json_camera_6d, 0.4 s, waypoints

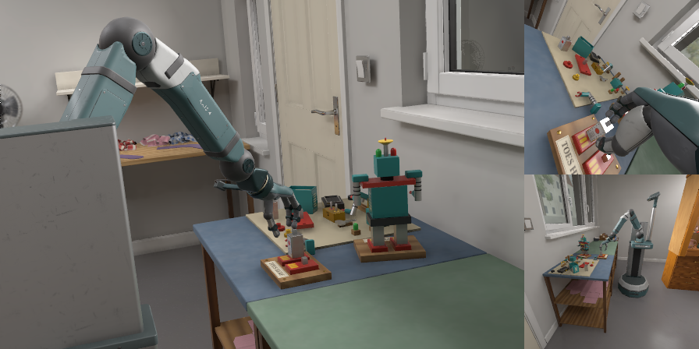R 52 126 1449, 20 92 33, 67 -37 64, 39, tips 15 20 124, 23 74 125, 6 73 127. Base. Camera 557, -8 -97 -22
{"arm": {"position": [0.052, 0.126, 1.449], "rotation": [-0.714, -0.090, 0.694, 0.671, -0.371, 0.642], "gripper": 0.039, "thumb": [0.015, 0.020, 0.124], "index": [0.023, 0.074, 0.125], "middle": [0.006, 0.073, 0.127]}, "base": [0.000, 0.000, 0.000]}

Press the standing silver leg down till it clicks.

{"arm": {"position": [0.051, 0.114, 1.446], "rotation": [-0.710, -0.097, 0.697, 0.681, -0.344, 0.646], "gripper": 0.041, "thumb": [0.015, 0.020, 0.124], "index": [0.023, 0.074, 0.125], "middle": [0.006, 0.077, 0.128]}, "base": [0.000, 0.000, 0.000]}
